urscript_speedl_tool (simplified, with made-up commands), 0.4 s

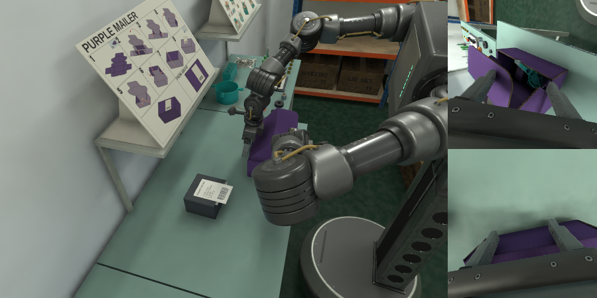R 49 771 850, -17 98 4, 22 0 98, 86. L 186 686 736, 6 70 72, -25 71 -66, 90. Base. Camera 841, -4 68 73, 100 5 0

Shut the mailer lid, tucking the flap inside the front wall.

right: speedl(in_tool([-0.001, 0.000, 0.001, 0.00, 0.00, 0.00]), a=5)
right: rq_move(55)
left: speedl(in_tool([-0.045, 0.044, 0.046, 0.00, -0.87, 0.88]), a=5)
left: rq_move(46)
set_base([0.000, 0.000, 0.000])
